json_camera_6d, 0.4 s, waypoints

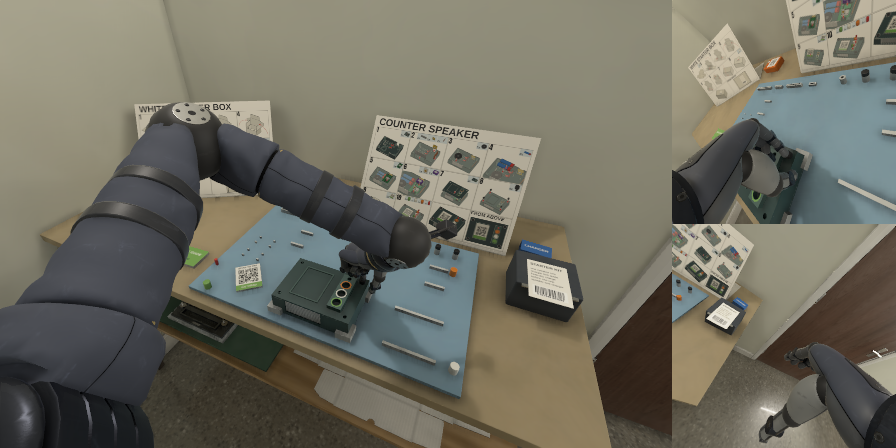R 500 122 248, 0 80 60, 54 -50 67, 96, tips 15 -12 123, 21 106 124, 4 106 125, -13 107 122, -28 104 102. L 64 116 642, 0 78 62, 43 56 -71, 11, tips 15 -28 125, 15 -65 125, 6 -43 74, -10 -40 66, -22 -39 60. Base. Head 33 37. Camera 559, 0 -80 -60
{"right": {"position": [0.500, 0.122, 0.248], "rotation": [-0.839, -0.327, 0.434, 0.544, -0.504, 0.671], "gripper": 0.096, "thumb": [0.015, -0.012, 0.123], "index": [0.021, 0.106, 0.124], "middle": [0.004, 0.106, 0.125], "ring": [-0.013, 0.107, 0.122], "little": [-0.028, 0.104, 0.102]}, "left": {"position": [0.064, 0.116, 0.642], "rotation": [0.902, -0.267, 0.340, 0.433, 0.559, -0.707], "gripper": 0.011, "thumb": [0.015, -0.028, 0.125], "index": [0.015, -0.065, 0.125], "middle": [0.006, -0.043, 0.074], "ring": [-0.010, -0.040, 0.066], "little": [-0.022, -0.039, 0.060]}, "base": [0.000, 0.000, 0.000], "head": [0.575, 0.645]}

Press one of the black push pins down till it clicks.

{"right": {"position": [0.501, 0.121, 0.250], "rotation": [-0.839, -0.327, 0.435, 0.544, -0.503, 0.672], "gripper": 0.096, "thumb": [0.015, -0.012, 0.123], "index": [0.021, 0.106, 0.124], "middle": [0.004, 0.106, 0.125], "ring": [-0.013, 0.107, 0.122], "little": [-0.028, 0.104, 0.102]}, "left": {"position": [0.064, 0.118, 0.643], "rotation": [0.902, -0.256, 0.348, 0.432, 0.542, -0.721], "gripper": 0.015, "thumb": [0.015, -0.028, 0.125], "index": [0.014, -0.071, 0.126], "middle": [0.006, -0.043, 0.074], "ring": [-0.010, -0.041, 0.065], "little": [-0.021, -0.039, 0.060]}, "base": [0.000, 0.000, 0.000], "head": [0.573, 0.645]}
